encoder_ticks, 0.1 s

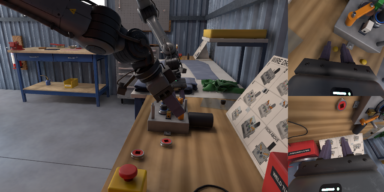R joints -39 39 -9 117 -17 -28 41, 298 -251 157, 54 29 -79, -29 95 16, 34. L joints 14 44 -72 81 -17 -3 -158, 315 155 23, 21 -58 -79, -94 -34 0, 32. Torso joints 715. Base. Camera 291 -775 359, -15 94 -31, 99 16 0
1607,2497,1941,3381,1860,1730,2519,34,2208,2548,1233,2974,1850,2019,246,32,715,0,0,2048

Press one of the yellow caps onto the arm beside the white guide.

1607,2497,1941,3381,1859,1730,2519,34,2208,2547,1233,2972,1851,2019,245,0,715,0,0,2048
